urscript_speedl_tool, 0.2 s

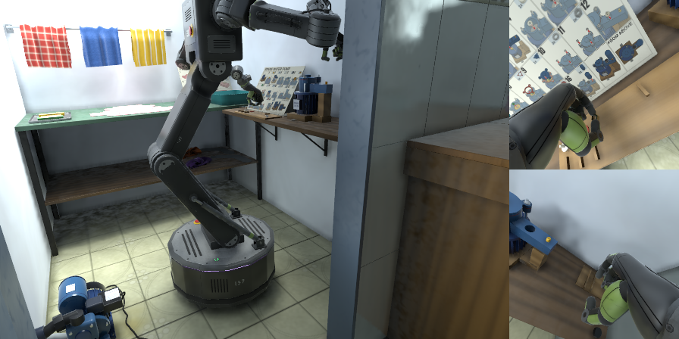R 322 -10 1334, 1 100 0, 87 0 50, 23, tips 17 21 106, 17 73 107, 6 44 74, -10 40 66, -21 39 60. L -1 220 1845, 0 100 1, -86 0 -50, 2, tips 18 -34 106, 19 -57 108, 7 -44 68, -10 -41 61, -22 -40 55. Base. Camera 1027, -1 32 95, 100 3 0

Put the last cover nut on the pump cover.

speedl(in_tool([0.000, 0.000, 0.000, 0.00, 0.00, 0.00]), a=5) # right
rq_move(192) # right
set_thumb([0.000, 0.000, 0.000]) # right
set_index([0.000, 0.000, 0.000]) # right
set_middle([0.000, 0.000, 0.000]) # right
set_ring([0.000, 0.000, 0.000]) # right
set_little([0.000, 0.000, 0.000]) # right
speedl(in_tool([0.059, -0.041, -0.167, -0.01, 0.01, -0.44]), a=5) # left
rq_move(255) # left
set_thumb([0.000, 0.000, 0.000]) # left
set_index([0.000, 0.000, 0.000]) # left
set_middle([0.000, 0.000, 0.000]) # left
set_ring([0.000, 0.000, 0.000]) # left
set_little([0.000, 0.000, 0.000]) # left
set_base([0.000, 0.000, 0.00])
